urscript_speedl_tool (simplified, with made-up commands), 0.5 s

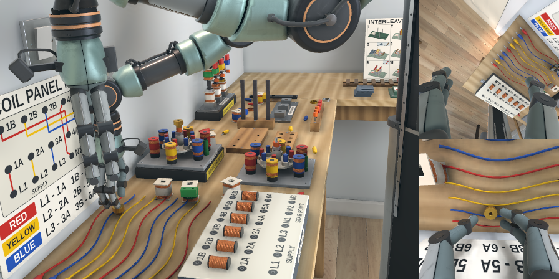R -231 447 946, 0 100 0, -20 0 -98, 38, tips 0 -28 145, 12 26 146, -12 27 147. L -162 207 581, 0 100 0, -34 0 94, 126, tips 0 75 145, 12 -74 147, -12 -74 147. Base. Camera 1288, -2 32 95, 100 5 0

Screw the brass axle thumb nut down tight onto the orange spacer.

right: speedl(in_tool([0.006, 0.004, 0.033, 0.00, 0.00, 0.00]), a=5)
right: rq_move(216)
right: set_thumb([0.000, 0.030, -0.007])
right: set_index([0.000, -0.024, -0.004])
right: set_middle([0.000, -0.023, -0.004])
left: speedl(in_tool([0.000, 0.000, 0.000, 0.00, 0.00, 0.00]), a=5)
left: rq_move(0)
left: set_thumb([0.000, 0.000, 0.000])
left: set_index([0.000, 0.000, 0.000])
left: set_middle([0.000, 0.000, 0.000])
set_base([0.000, 0.000, 0.000])
